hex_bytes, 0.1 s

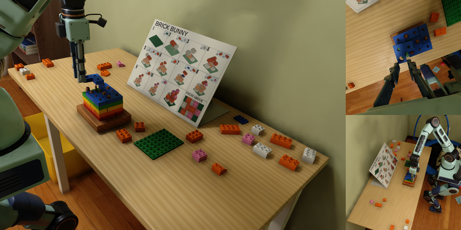R -278 383 827, -1 100 0, 55 1 -83, 27. Base. Camera 539, 4 53 85, 100 -7 0

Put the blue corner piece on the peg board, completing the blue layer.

7F682281E8017FC7D2DEF800800800
